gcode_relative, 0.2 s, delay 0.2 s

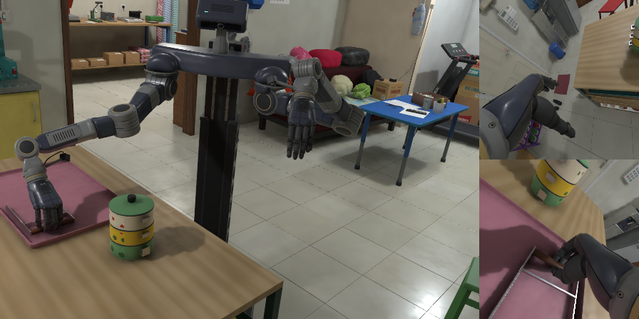R 617 -372 19, 0 0 -100, 61 79 0, 10, tips 15 32 124, 21 57 125, 4 57 125, -12 57 121, -28 53 109. L 478 303 314, 0 0 -100, -100 0 0, 96, tips 15 12 123, 21 -106 124, 4 -106 125, -13 -107 122, -28 -104 102. Base. Camera 1684 265 748, -92 -8 -38, -13 99 9

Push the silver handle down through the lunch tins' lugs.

T1 G91 G1 X0.1 Y0.1 Z2.7 A0.0 B0.0 C0.0 S0.0
